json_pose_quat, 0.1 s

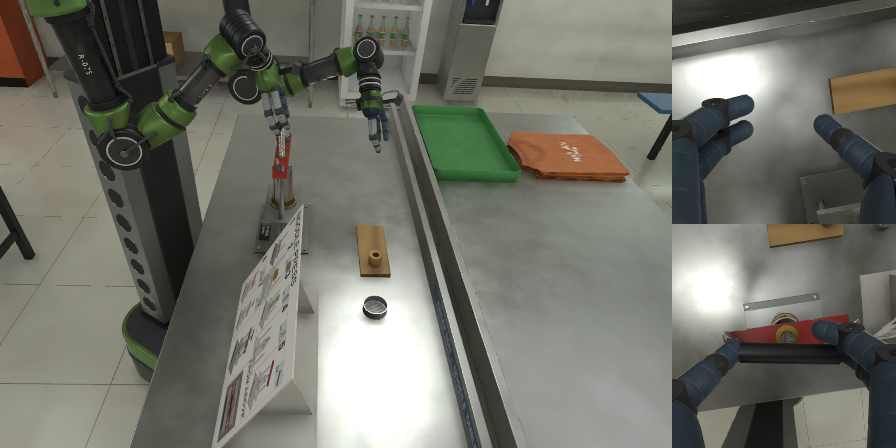R 315 107 344, 29 12 -95, 48 -87 4, 64, tips 0 -41 145, 12 30 145, -12 50 146. L 475 343 232, 28 9 -96, 30 -96 0, 48, tips 0 33 145, 12 -32 147, -12 -32 147. Base. Camera 934 -708 853, -38 68 -63, 85 52 5
{"right": {"position": [0.315, 0.107, 0.344], "rotation": [0.020, -0.955, -0.251, -0.159], "gripper": 0.064, "thumb": [0.000, -0.041, 0.145], "index": [0.012, 0.030, 0.145], "middle": [-0.012, 0.050, 0.146]}, "left": {"position": [0.475, 0.343, 0.232], "rotation": [0.022, -0.978, -0.148, -0.147], "gripper": 0.048, "thumb": [0.000, 0.033, 0.145], "index": [0.012, -0.032, 0.147], "middle": [-0.012, -0.032, 0.147]}, "base": [0.000, 0.000, 0.000]}

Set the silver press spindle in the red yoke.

{"right": {"position": [0.316, 0.107, 0.345], "rotation": [0.008, -0.971, -0.179, -0.160], "gripper": 0.049, "thumb": [0.000, -0.026, 0.143], "index": [0.012, 0.029, 0.145], "middle": [-0.012, 0.026, 0.144]}, "left": {"position": [0.475, 0.343, 0.231], "thumb": [0.000, 0.032, 0.146]}}
